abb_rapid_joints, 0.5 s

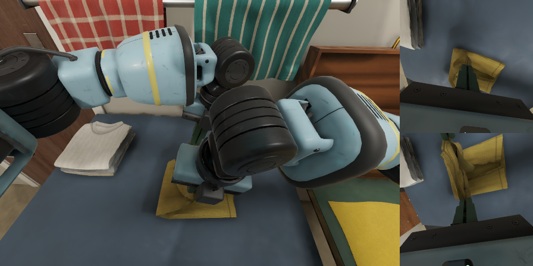R joints 113 18 -73 126 77 -93 107, 375 22 922, 17 29 -94, 0 -96 -29, 3. L joints 129 5 -93 78 95 -107 73, 514 29 911, -6 30 -95, 0 -95 -30, 2. Torso joints 338. Base. Head 3 46. Camera 217 4 1240, 70 4 -72, 5 -100 0
T_ROB_R: MoveAbsJ [113.3,18.1,-72.9,126.5,77.3,-93.0,106.7], vmax, fine, tool0;
T_ROB_R: g_MoveTo 3.4;
T_ROB_L: MoveAbsJ [128.7,5.0,-92.8,78.2,95.1,-107.0,73.5], vmax, fine, tool0;
T_ROB_L: g_MoveTo 2.0;
Set_torso [338.4];
Set_base [0.0,0.0,0.0];
Set_head [2.9,45.7];

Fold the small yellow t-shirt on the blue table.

T_ROB_R: MoveAbsJ [106.9,28.7,-73.2,133.4,73.0,-87.8,102.3], vmax, fine, tool0;
T_ROB_R: g_MoveTo 1.5;
T_ROB_L: MoveAbsJ [127.0,-2.6,-96.5,70.7,93.8,-106.5,73.2], vmax, fine, tool0;
T_ROB_L: g_MoveTo 2.2;
